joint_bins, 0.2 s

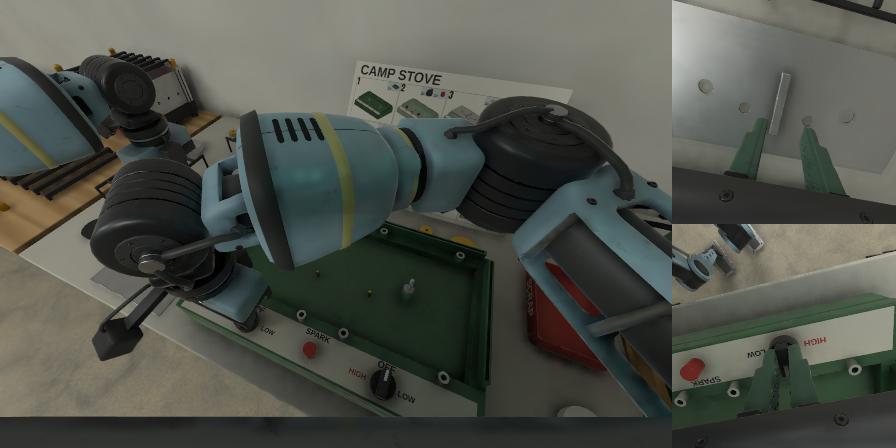R joints 120 -10 -90 97 -87 90 -50, 326 133 964, 2 -2 -100, 40 92 -1, 11. L joints 117 44 -89 77 91 -91 -81, 595 321 958, 1 -1 -100, 92 -40 1, 33. Torso joints 417. Base. Head 0 49. Camera 186 0 1320, 66 0 -76, 0 -100 0

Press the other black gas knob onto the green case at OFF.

128 128 128 128 128 128 128 0 128 128 128 128 128 128 128 77 128 128 128 128 128 128
